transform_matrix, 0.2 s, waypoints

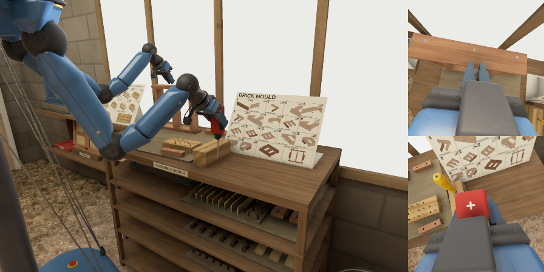R 584 -407 200, 70 5 -71, 8 -100 0, 46. L 764 156 312, 64 16 -75, 24 -97 0, 12. Base. Camera -122 -1107 455, 63 71 -30, 74 -67 -3
right matrix: 0.707 0.076 0.703 0.584 0.052 -0.997 0.055 -0.407 0.705 -0.002 -0.709 0.200; gripper: 0.046
left matrix: 0.726 0.245 0.642 0.764 0.182 -0.970 0.164 0.156 0.663 -0.002 -0.749 0.312; gripper: 0.012
base: 0.000 0.000 0.000

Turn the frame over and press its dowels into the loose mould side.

right matrix: 0.706 0.076 0.704 0.583 0.053 -0.997 0.055 -0.406 0.706 -0.002 -0.708 0.201; gripper: 0.037
left matrix: 0.838 0.247 0.486 0.794 0.212 -0.969 0.125 0.173 0.502 -0.002 -0.865 0.305
